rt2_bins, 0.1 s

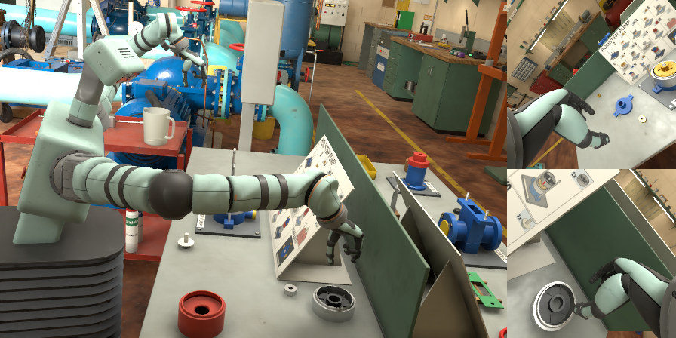R 663 -474 136, 0 0 -100, 100 0 0, 27, tips 13 12 105, 13 67 105, 5 36 63. L 449 270 356, 0 0 -100, -98 18 0, 25, tips 13 -13 105, 13 -65 106, 5 -36 63. Base. Camera 150 -1307 690, 30 89 -36, 95 -28 10

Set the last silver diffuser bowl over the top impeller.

0 128 128 115 128 128 128 170 128 128 128 128 128 128 128 128 128 128 128 128 128 128 128 176 128 128 128 128 128 128 128 128 128 128 128 128
